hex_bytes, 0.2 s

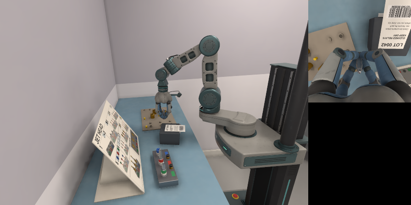R 34 455 970, -1 100 0, -81 -1 -59, 9, tips 0 -15 157, 14 0 158, 0 13 157, -14 0 157. Base. Camera 568, -2 35 94, 100 6 0

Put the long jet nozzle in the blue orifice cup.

9889B87597FC800773FFF800800800800800800800800800800800800800800800
